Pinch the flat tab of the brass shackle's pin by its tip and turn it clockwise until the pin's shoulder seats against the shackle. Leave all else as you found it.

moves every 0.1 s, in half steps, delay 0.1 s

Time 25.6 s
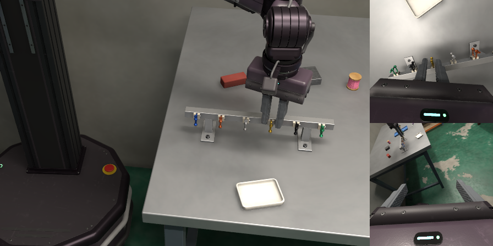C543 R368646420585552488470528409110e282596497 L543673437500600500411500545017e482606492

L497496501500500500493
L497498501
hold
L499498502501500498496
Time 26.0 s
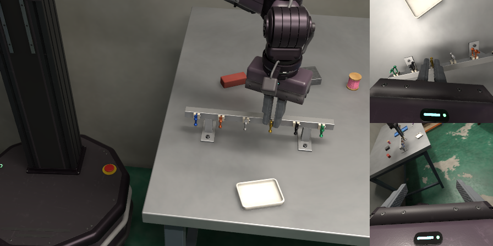C543 R368646420585552488470528409110e282596497 L543673437499600500411499545010e482606492

hold
hold
hold
L498496504498500499497
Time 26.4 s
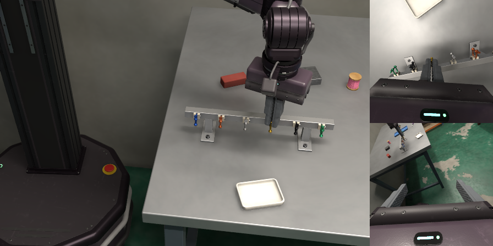C543 R368646420585552488470528409110e282596497 L543673437500600500411500545003e483606492

L498498504500508500500
L499496502500546500500e506496496
L499496502500588500500
L499496502500604500500
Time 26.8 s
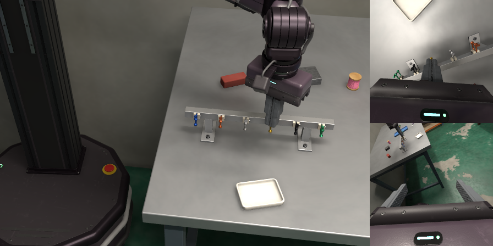C543 R368646420585552488470528409110e282596497 L543673437500600500425500566001e483606492

L499496502500608500500
L499496502500608500500
L499496502500608500500
L499496502500608500500
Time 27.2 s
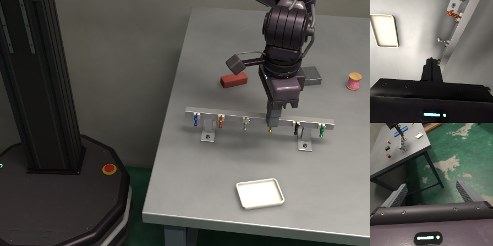C543 R368646420585552487470528409110e282596497 L543673437500600500498500600001e491601494

L498496504500608500500
L498498504501606498500
L498498504501606498500
L498498504500608500500
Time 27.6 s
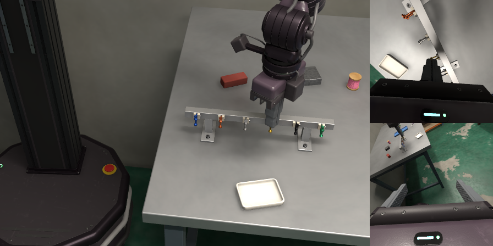C543 R368646420585552488470528409110e282596497 L543673437500600500573500569001e498595496

L498498504500608500500
L498498504500606500500
L498498504501606498500
L498498504501608498500
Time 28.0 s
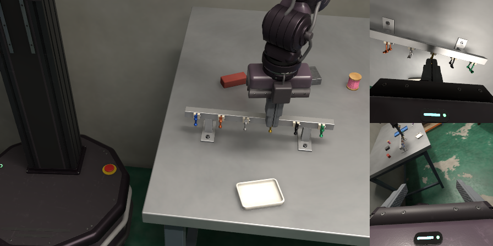C543 R368646420585552488470528409110e282596497 L543673437499600500600501492001e503590498

L498498504500608500500
L500498504500606500500
L500498504498606499500
L500498504499608497500
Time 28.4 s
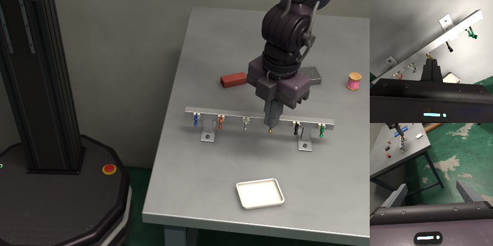C543 R368646420585552488470528409110e282596497 L543673437499600500561500421001e507585498

L501498503501608498500
L501498503501608498500
L501498503499606497500
L499498502498606499500
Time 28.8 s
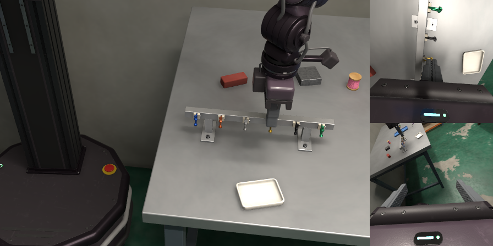C543 R368646420585552488470528409110e282596497 L543673437500600500482500402001e510580498

L499498502500608500500e505486494
L499498502501608498500
L499498502499608497500
L499498502498606499500
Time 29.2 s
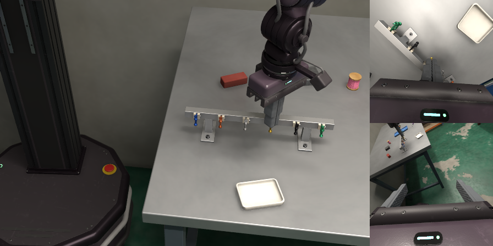C543 R368646420585552488470528409110e282596497 L543673437500600500415500447001e512575498

L499498502500598500517
L499498502500562500500
hold
hold
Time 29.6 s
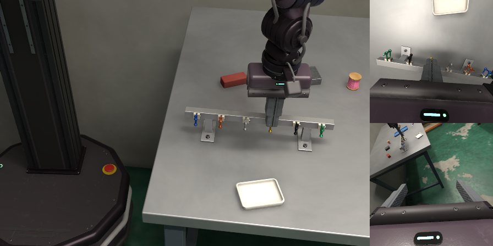C543 R368646420585552487470528409110e282596497 L543673437500600500400500503001e514572497

hold
hold
L496496503500492500500
L496496503500454500500
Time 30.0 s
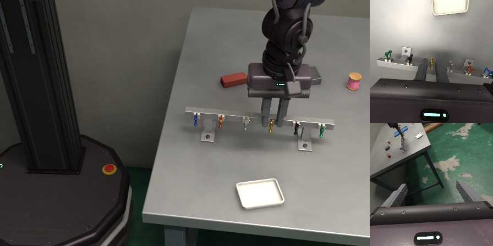C543 R368646420585552488470528409110e282596497 L543673437500600500400500502017e514572497

L496498503500414500500e489522504
L499498502500396500500
L498498504500392500500
L499498502501392498500
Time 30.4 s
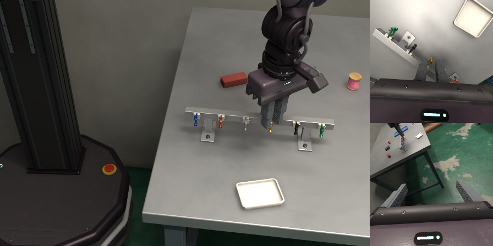C543 R368646420585552488470528409110e282596497 L543673437500600500420500440017e512575497

L498498504501392498500
L496496503500392500500
L496498503500392500500
L498498504500392500500e483528498
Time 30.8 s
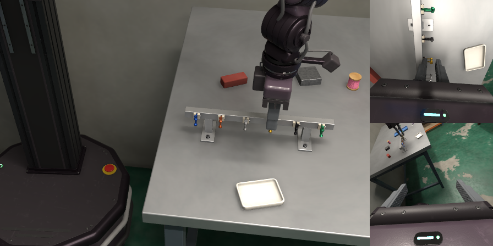C543 R368646420585552488470528409110e282596497 L543673437500600500491500400017e510579498

L498498504500392500500
L496498503500392500500
L497498501500392500500
L499498502500392500500
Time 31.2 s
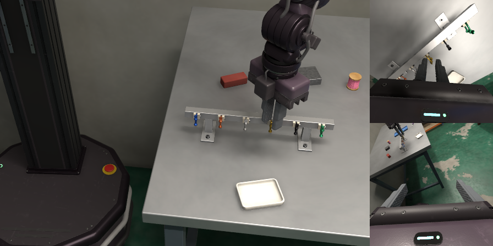C543 R368646420585552488470528409110e282596497 L543673437500600500568500427017e507584499

L499496502500394500500
L496498503500392500500
L496498503500392500500e479526492
L496498503500392500500
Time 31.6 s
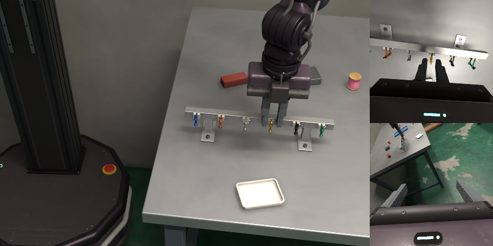C543 R368646420585552488470528409110e282596497 L543673437500600500600500501017e504588498

L497498501500392500500
L499496502500392500500
L499498502500392500500
L499498502500392500500
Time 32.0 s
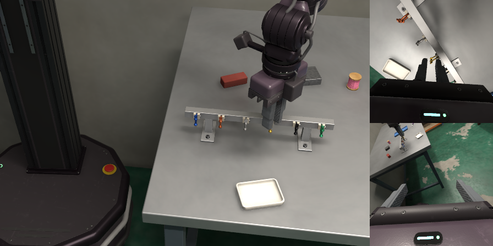C543 R368646420585552488470528409110e282596497 L543673437500600500566500575017e500594497

L499498502500394500500
L497498501500394500500e467526486
L496498503500392500500
L496498503500392500500
